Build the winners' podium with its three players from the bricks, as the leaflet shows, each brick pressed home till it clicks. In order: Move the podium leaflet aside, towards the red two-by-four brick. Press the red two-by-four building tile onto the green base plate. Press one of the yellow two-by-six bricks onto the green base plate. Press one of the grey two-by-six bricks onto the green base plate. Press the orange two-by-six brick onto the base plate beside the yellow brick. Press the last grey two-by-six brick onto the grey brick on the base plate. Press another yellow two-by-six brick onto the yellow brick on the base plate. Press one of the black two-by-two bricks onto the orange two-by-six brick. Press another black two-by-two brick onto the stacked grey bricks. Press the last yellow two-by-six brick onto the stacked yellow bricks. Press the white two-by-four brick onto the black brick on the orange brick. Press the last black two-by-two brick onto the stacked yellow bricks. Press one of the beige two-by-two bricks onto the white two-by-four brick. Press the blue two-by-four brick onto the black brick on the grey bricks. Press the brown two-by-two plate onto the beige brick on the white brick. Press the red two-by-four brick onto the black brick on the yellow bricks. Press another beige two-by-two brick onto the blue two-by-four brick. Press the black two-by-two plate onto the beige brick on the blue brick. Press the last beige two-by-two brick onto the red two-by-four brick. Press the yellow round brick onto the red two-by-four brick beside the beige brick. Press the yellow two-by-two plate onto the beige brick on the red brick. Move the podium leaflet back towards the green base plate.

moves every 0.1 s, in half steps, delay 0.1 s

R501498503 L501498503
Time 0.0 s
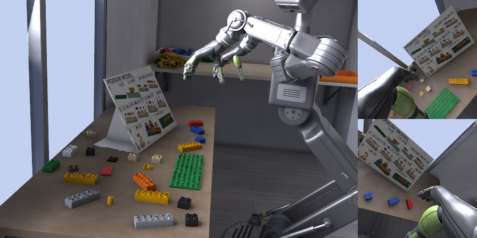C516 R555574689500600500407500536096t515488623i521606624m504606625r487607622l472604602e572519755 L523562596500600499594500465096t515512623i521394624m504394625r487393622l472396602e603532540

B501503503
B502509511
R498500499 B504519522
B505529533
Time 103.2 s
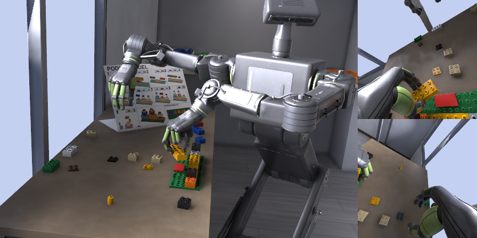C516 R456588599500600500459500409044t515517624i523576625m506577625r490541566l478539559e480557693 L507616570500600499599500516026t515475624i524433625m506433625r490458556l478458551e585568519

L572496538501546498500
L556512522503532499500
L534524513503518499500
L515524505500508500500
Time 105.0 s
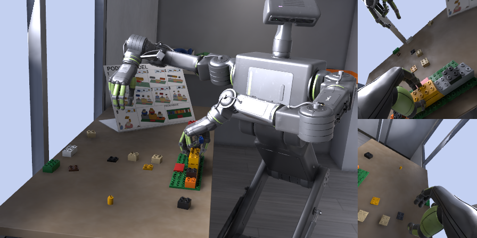C516 R456588599500600500459500409044t515517624i523576625m506577625r490541566l478539559e480557693 L518623577499600502599502487026t515475624i524433625m506433625r490457556l478458551e594573514

hold
L502504501t502473491i498513496m500513495r500500501
L502506501t503467487i498516494m499516493
L504512499t503466487i498517494m499517493
L506522500t503466487
L507528498r500500499
L509534499
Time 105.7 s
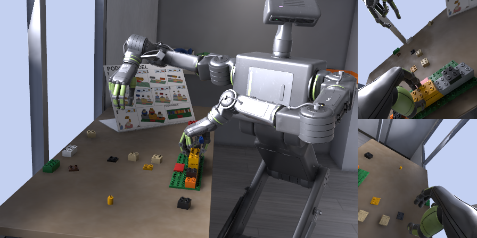C516 R456588599500600500459500409044t515517624i523576625m506577625r490541566l478539559e480557693 L518623577497600502599503487025t515474624i523433625m506434624r490457556l478458551e594575514

L509540499
L509542497
L511540497
hold
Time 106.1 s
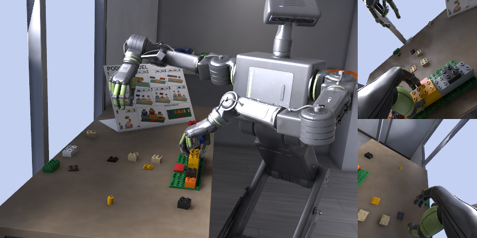C516 R456588599500600500459500409044t515517624i523576625m506577625r490541566l478539559e480557693 L518625577496600502599504487025t515474624i523434625m506434624r490457556l478458551e595576514

hold
R484508497500512500500 L505518497500500494500
R466520500500524500500 L501504498t503474491i499512497m500513496e491488503
R451534501502536501500 L500500500t501491498i500504499m500505499
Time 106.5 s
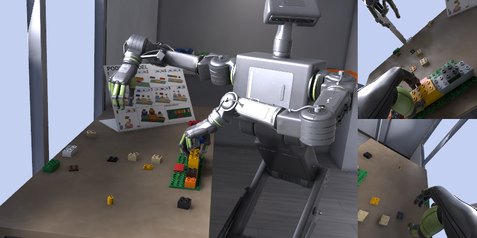C516 R454590599500600500454500411044t515517624i523576625m506577625r490541566l478539559e480558692 L518625577498600502599502487025t515474624i523433625m506434624r490457556l478458551e594574514

R438540503501546503500 L503500499t500501500i500499500m500499500
R431544505499552502500 L503500499t500502500i500497500m500497500
R431546505499554502500 L503496499t500504500i500495500m500495500
R429546505499556502500 L503478497t499507499i500492500m500492500r500502504l500502504
